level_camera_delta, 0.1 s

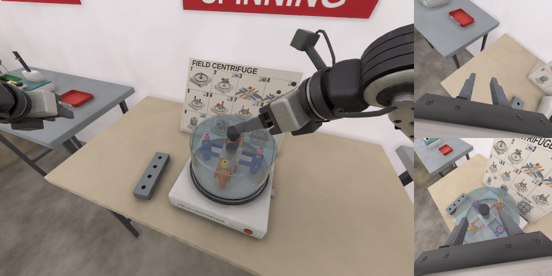R 100 211 278, -45 71 54, 77 0 64, 68. L -383 253 351, -16 71 69, 97 0 23, 34. Base. Head -1 44. Camera 490, 0 69 73, 100 0 0

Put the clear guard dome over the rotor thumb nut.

R513494484500500500500 L500500500 B500500500 E500499
